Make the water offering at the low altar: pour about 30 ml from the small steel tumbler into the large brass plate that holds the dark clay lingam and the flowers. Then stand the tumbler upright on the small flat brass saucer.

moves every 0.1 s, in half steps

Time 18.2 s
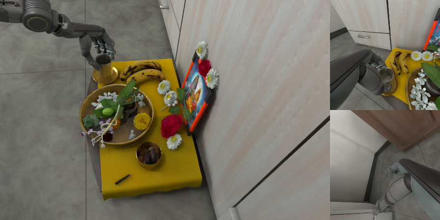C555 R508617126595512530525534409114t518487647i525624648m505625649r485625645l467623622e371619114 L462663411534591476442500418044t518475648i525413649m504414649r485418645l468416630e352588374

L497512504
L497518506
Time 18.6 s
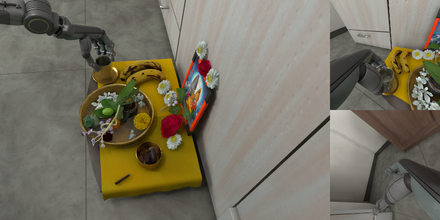C555 R508617126595512530525534409114t518487647i525624648m505625649r485625645l467623622e371619114 L462666412534591476442500419044t518475648i525413649m504414649r485418645l468416630e353590373

L498508500t502486497i500509498m500505498
Lt500495499i500503499m500502499
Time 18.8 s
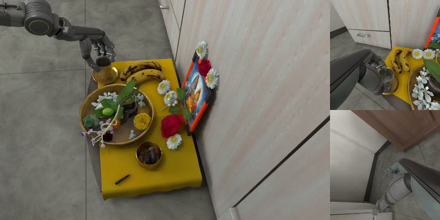C555 R508617126595512530525534409114t518487647i525624648m505625649r485625645l467623622e371619114 L462666412534591476442500419044t518475648i525413649m504414649r485418645l468416630e353590373

L500500500t500501500i500499500m500499500
Lr500499500l500499500
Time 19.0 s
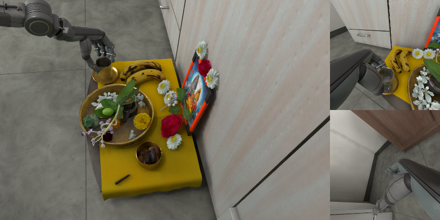C555 R508617126595512530525534409114t518487647i525624648m505625649r485625645l467623622e371619114 L462667412534591476442500419046t518477648i525412649m504413649r485418645l468416630e354591373

Li500499500m500499500r500498500l500498500
Lt500501500i500499500m500499500
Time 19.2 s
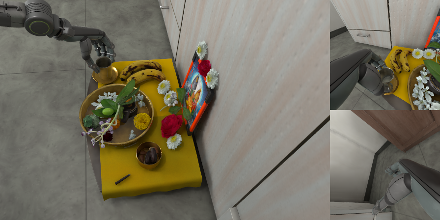C555 R508617126595512530525534409114t518487647i525624648m505625649r485625645l467623622e371619114 L462667412534591476442500419048t518478648i525411649m504413649r485418645l468415630e354591373

Lt500503500i500497500m500496500r500496500l500496500
Lt500507500i500494500m500493500r500492500l500492500
